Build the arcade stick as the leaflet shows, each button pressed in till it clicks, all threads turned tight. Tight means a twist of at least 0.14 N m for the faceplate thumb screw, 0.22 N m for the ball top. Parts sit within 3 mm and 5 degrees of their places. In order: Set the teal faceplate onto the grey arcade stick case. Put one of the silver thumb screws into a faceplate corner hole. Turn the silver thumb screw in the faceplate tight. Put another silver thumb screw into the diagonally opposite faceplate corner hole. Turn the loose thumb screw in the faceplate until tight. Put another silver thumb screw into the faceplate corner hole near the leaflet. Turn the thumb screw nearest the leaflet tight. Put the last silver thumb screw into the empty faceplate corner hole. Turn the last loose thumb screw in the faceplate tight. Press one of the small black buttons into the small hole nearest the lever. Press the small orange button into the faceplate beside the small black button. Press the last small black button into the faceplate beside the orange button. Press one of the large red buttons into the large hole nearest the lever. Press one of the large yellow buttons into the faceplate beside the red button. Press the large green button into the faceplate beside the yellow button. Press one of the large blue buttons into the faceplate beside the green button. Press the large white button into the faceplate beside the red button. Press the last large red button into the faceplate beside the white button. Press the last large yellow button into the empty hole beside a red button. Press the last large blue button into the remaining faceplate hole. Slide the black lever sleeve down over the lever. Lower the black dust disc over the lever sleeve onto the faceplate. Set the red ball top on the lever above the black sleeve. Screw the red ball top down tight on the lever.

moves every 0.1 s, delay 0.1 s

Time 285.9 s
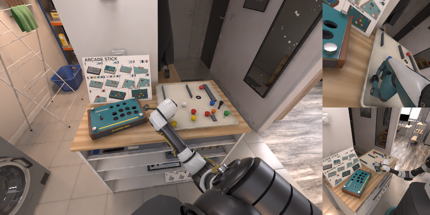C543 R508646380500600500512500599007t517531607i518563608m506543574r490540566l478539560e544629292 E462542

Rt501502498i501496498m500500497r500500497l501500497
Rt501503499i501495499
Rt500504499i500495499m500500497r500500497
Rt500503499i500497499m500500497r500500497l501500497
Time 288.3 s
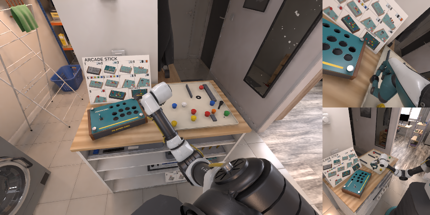C543 R492628384500600500484500599005t518532606i518561608m506544567r490541559l479541554e529625303 E462542

R446490511500484500500
R446492510501484500500t500502499
R447494510501485501500t500503498i501497498r500501499
R447495510501485501500i501496498m500500499l500500499
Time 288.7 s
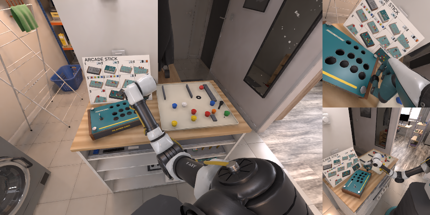C543 R471625388501600499463501593005t518532606i518561608m506544567r490541560l479541554e510618306 E462542

R447496510500485500500t500504498m500500498r500501498
R446497510500485500500i501495498m500500497r500501498l500501498
R446499510501484501500r500501498
R449501509501483501500t500505498i501494498m500501498r500501498
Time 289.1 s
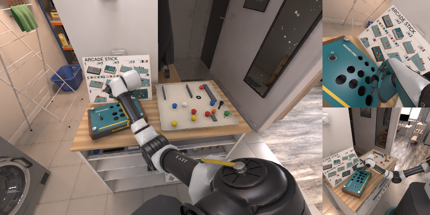C543 R450624393501600499444501583005t518532606i518561607m506544565r490542558l478541553e496608310 E462542

R452503509501483501500l500500499
R461506507500484501500
R473509504500486501500
R487507502501491501500
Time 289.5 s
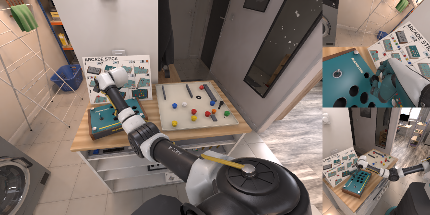C543 R431625397501600500427501568005t517532607i519561608m506545563r490543556l478542551e487596314 E462542

R496502500501496501500
Ri500495498m500500499
Rt500503498i500497498m500499500
Ri500497499m500499502r500499502l501500502
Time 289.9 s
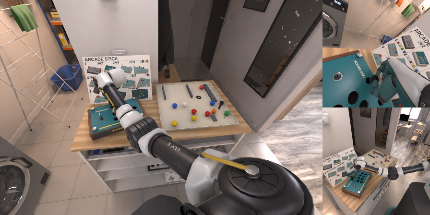C543 R428627398500600500421500562005t517532607i518561608m506545563r490543556l478541551e486592316 E462542

Rm500499503l501499502
Rm500500503r500499503l501499503
Rt500502499m500500502
hold
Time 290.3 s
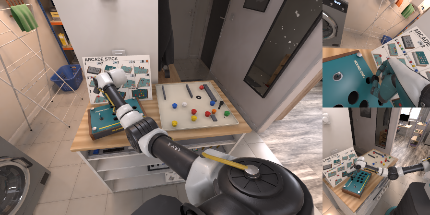C543 R428627398500600500421500562005t517532606i518561608m506544566r490542558l479541553e486593316 E462542

hold
R498507497
R496515497
R497517496
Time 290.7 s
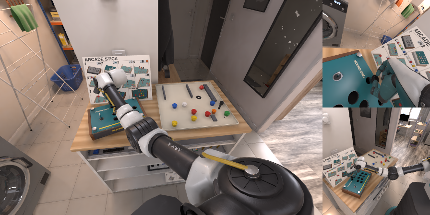C543 R427628398500600500422500562005t517532606i518561608m506544567r490542560l479540554e486593316 E462542

R499512498
R500506498
hold
hold
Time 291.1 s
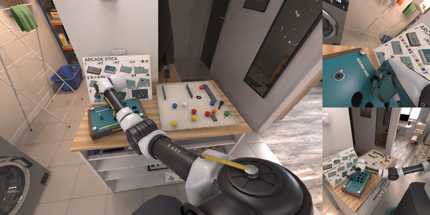C543 R427634397500600500421500562005t517532606i518561608m506544567r490542560l479540554e486594315 E462542

hold
R500501499i501496498m500500501
R500504499t500503499
R500506499m500500499
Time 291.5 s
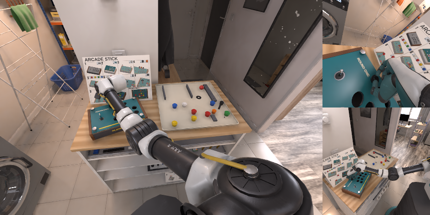C543 R427635397500600500421500562005t517532607i518561608m506544567r490542560l479540554e486594315 E462542

R500506498t500503498m500500499l500500499
R500507498r500500499
R500508498t500504498
R500510498i500495498m500500499
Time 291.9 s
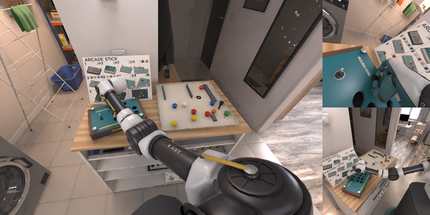C543 R426637398499600501422499562005t517532606i518561608m506544566r490542559l479540553e486594315 E462542

R500512498t501505498m500501498r499501498l500501499
R500512499499500499500i501494497l500501498
Rt500506498i501493497m500501498r500501498
Rt501507498
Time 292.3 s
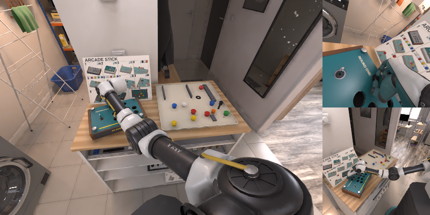C543 R426638399499600501422499562006t517532606i518561607m506545564r490543557l478541552e485594316 E462542

Rr500500499
Rm500500499
Rt500504499i500496499
Rt499500500i500499500m500500501
Rt500498500i500502500m500500501
hold
R500502498t500498501
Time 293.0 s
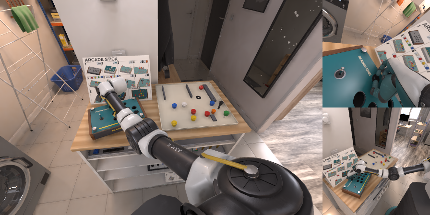C543 R426638398499600501422499562007t517531604i518561605m506545564r490543556l478541551e485593316 E462542

R500487498499501499500t499498502i499503502
R504479498500506499500t500497502i499503502
R510477499501513500500m500499502r500500502l500500501
R520485497500518500500t500499500m500499505r500500504l500499503
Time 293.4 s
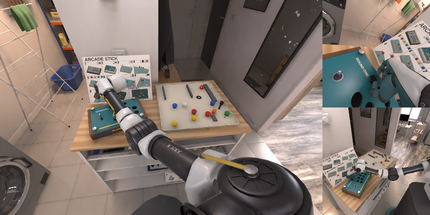C544 R428634397500600500425500566011t517529606i518564607m506545564r490543556l478541551e486594314 E462542

R529489498500520500500i500501500m500500506r500499503
R537492500500521500500m500500506r500498506l501498506
R543494501500521500500m500499505r500499504l501499504
R548495501500520500500i500501501m500499504r500500503l501499504
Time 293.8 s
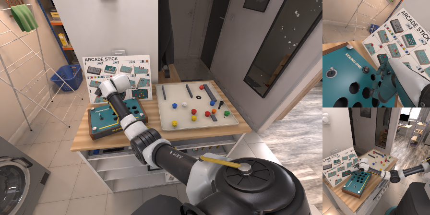C543 R439630398500600500445500584011t517528606i518565607m506544571r490541562l478539556e489602311 E462542

R553495500500520499500r500500502
R557496500500520499500l500500502
R557496500500520499500
R557497501500519500500r500499501
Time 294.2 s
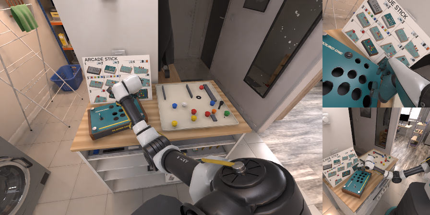C543 R460629398500600501470499595011t517528606i518566608m506543574r490541565l479539559e499611309 E462542

R558497501500518500500r500499501
R559498501499518499500
R558498500499518499500
R558498500500517499500
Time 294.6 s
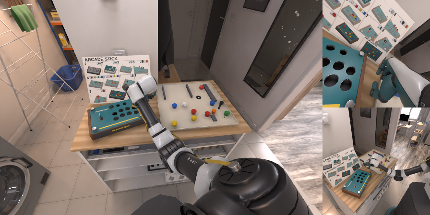C543 R483629399500600500495500600011t517528606i518566608m506543574r490540566l478539560e513617310 E462542

R558498500500517500500
R559498500500517500500
R558498501500517500500
R558499501500517499500
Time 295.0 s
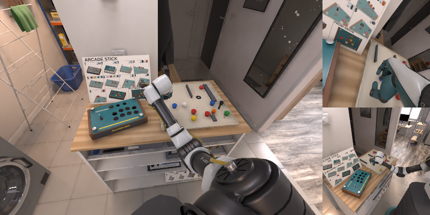C543 R506629399500600500518500598011t517528606i518566608m506543574r490540566l478539560e531618311 E462542

R558499501500517499500
R558500500500517500500
R558500500500517500500
R558500500500517500500
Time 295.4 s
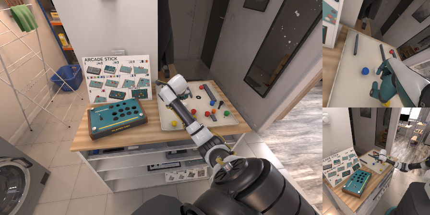C543 R529629400500600500541500591011t517528606i518566608m506543574r490540566l478539560e551615312 E462542

R557500501500517499500
R558501501500517499500
R557502500500518500500
R557502500500519500500
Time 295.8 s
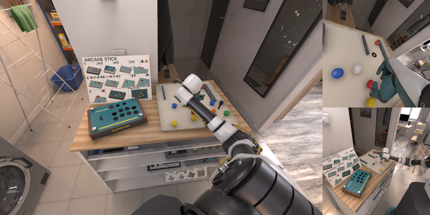C543 R551631401500600500561500580011t517528606i518566608m506543574r490540566l478539560e572605312 E462542

R557503500500520500500
R553504501500520500500
R549506501500520500500
R542509500500521499500
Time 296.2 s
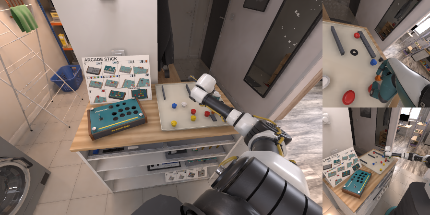C543 R573633402500600500580500560011t517528606i518566608m506543574r490540566l478539560e585591311 E462542

R532511500500521499500
R518511499500516499500
R507505499
hold
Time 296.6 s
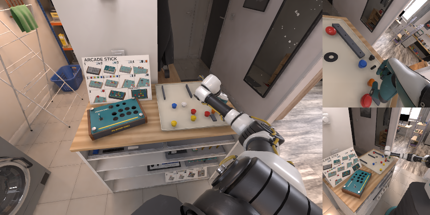C544 R584637402500600500592500539011t517528606i518566608m506543574r490540566l478539560e582593312 E462542

R500498498500501500500
hold
hold
R499498499
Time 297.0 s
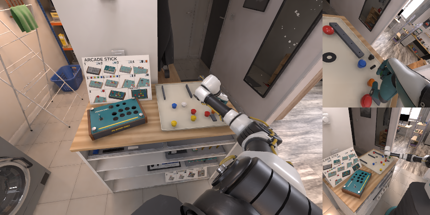C543 R585638402500600500592500538011t517528606i518566608m506543574r490540566l478539560e581594312 E462542

hold
R500504496
R501515492501500499500
R502521491
R501519494
R500512497
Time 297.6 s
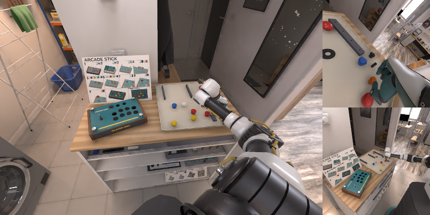C543 R585643400501600500592499538011t517528606i518566608m506543574r490540566l478539560e582596310 E462542

hold
hold
hold
Rt500504501i500495500
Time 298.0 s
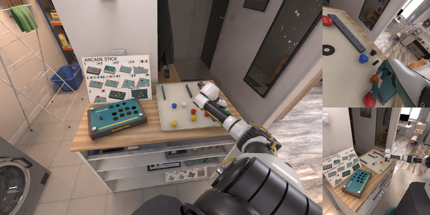C543 R585646400501600500592499538011t517528606i518566608m506543574r490540566l478539560e581598310 E462542

hold
Rt500504500i500495500
Ri501495500
Rt500502500i501495500
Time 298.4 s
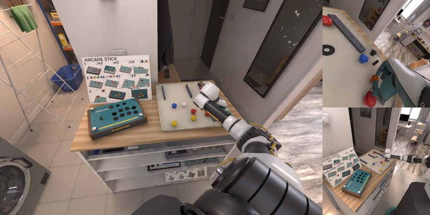C543 R585646400501600500592499538005t517532607i518561608m506543574r490540566l478539560e582598310 E462542

Rt500498499i500499499
Rt501502498i501497498m500500499r500500499l500500499
Rt501504497i501496497m500500497r500500497l501500497
hold
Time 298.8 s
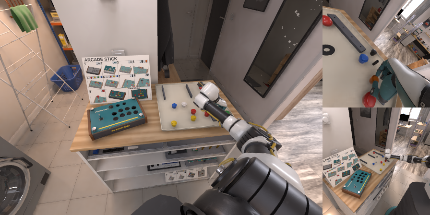C543 R585646400501600500592499538005t517531606i519560608m506544573r490540565l478539559e581598310 E462542

Rt500505498i500494498m500500497r500500497
Rm500500497r500500497l501500497
Ri501493497m500500497
Rm500500497r500500497
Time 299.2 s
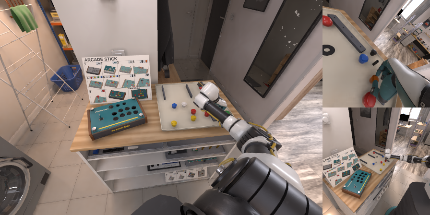C543 R585646400501600500592499538005t518532607i518560608m506544569r490540561l479539556e582598310 E462542

R499496499m500500497r500501497l500500498
R499483499500499500500
R498469499500497500500m500500497r500501498l500500498
R492464501500491500500
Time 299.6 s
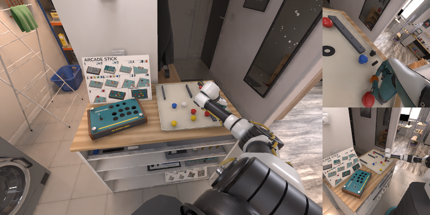C544 R585643399501600500592499539005t518532607i518560608m506544566r490541558l479539553e582596310 E462542

R483470502500485500500m500501498r500501498l500501499
R470477503500481500500
R460481505500480500500
R451485507500480501500m500501499r499501499l500501499
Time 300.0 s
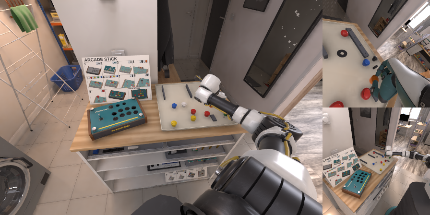C543 R577632401501600501582499557005t518532607i518560608m506544564r490541557l479540552e589585311 E462542

R446487507500480501500
R443489506500481500500
R442490505500482500500
R441492505500483500500
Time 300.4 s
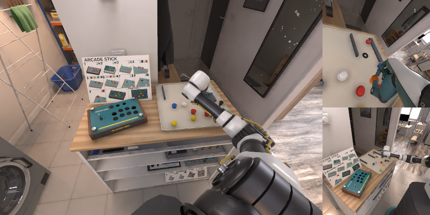C543 R556628404500600501565499576006t518532607i518560608m506545563r490542556l478541551e578597313 E462542

R441493504500483500500
R441494504500484500500
R443495503500484500500
R443495502500484500500
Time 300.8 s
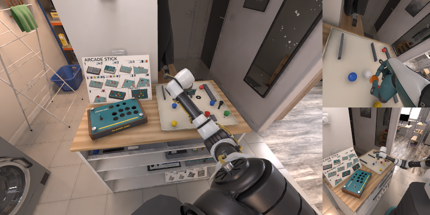C543 R534625406500600500546500589006t518532607i518560608m506545563r490542556l478541551e557609316 E462542

R443495501500484500500
R442495500500485500500
R442496499501485500500
R442497499501484500500
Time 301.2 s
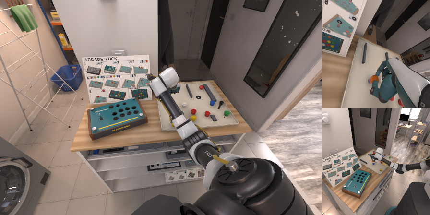C543 R511624407501600500526500597006t518532607i518560608m506545563r490542556l478541551e536613317 E462542

R442497499500484500500
R442497498500484500500
R442497497500484500500
R443498496500484500500
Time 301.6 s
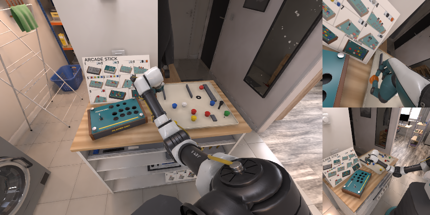C543 R489624407501600500504500600006t518532607i518560608m506545563r490542556l478541551e518612317 E462542

R442498495500484501500
R443498494501483501500
R442499493501482501500
R443500493500482500500
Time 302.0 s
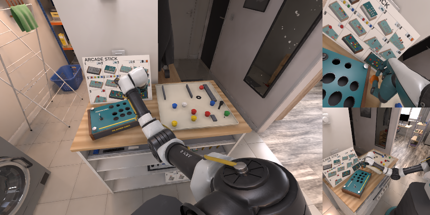C543 R466624405501600500482500598006t518532607i518560608m506545563r490542556l478541551e503608315 E462542

R444501492500481500500
R448502492500480500500
R453503491501480501500
R464505492501480501500
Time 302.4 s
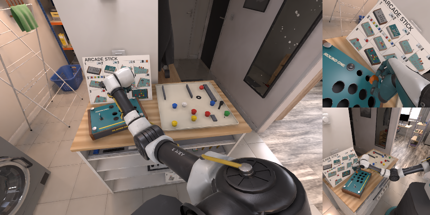C543 R445625403501600500457501590006t518532607i518560608m506545563r490542556l478541551e492601314 E462542

R475507493500481501500
R487505496500488500500
R495501498500495501500
hold
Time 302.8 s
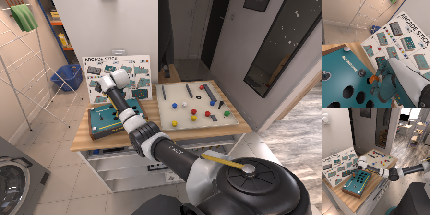C543 R436628401501600500439500579006t518532607i518560608m506545563r490542556l478541551e488597314 E462542

hold
R501498498
hold
hold
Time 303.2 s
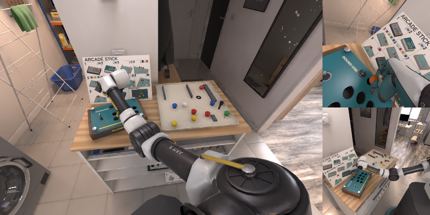C543 R436628401500600500439500579006t518532607i518560608m506545563r490542556l478541551e489597314 E462542

R500507500
R500515501500500499500
R500517500
R500511499
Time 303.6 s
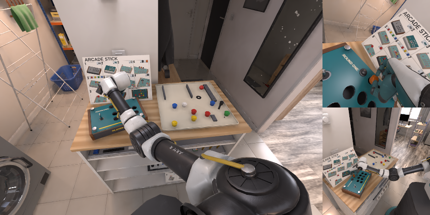C543 R436632402501600500439500579006t518532607i518560608m506545563r490542556l478541551e489597314 E462542

R500505498
hold
hold
R500501499t501506497r500501500l500501500
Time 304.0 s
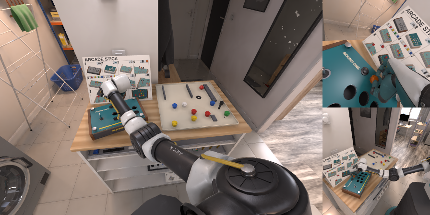C543 R436634402501600500439500579006t518532607i518560608m506545563r490542556l478541551e489598314 E462542

R500505499i501493496
R500507498t501507496i501492496
R500506498
R500506499
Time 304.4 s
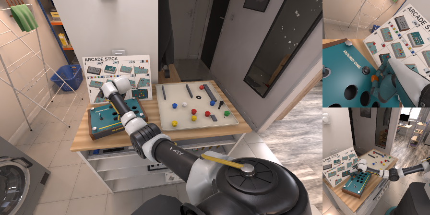C543 R436637402501600500439500579006t518532607i518560608m506545563r490543556l478542551e489598314 E462542

R500508499
R500511499
R500513499
R500513499
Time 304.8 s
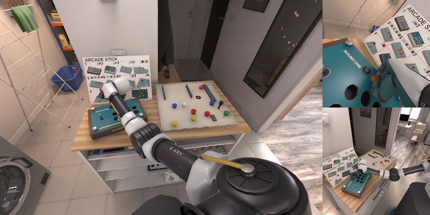C543 R435637403500600501439499579006t518532606i518560608m506545563r490543556l478542551e489598315 E462542

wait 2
Rt500505498i501494498
Rt500502499i500498499
Rt500499500i500501500
Rt500497501i500502500
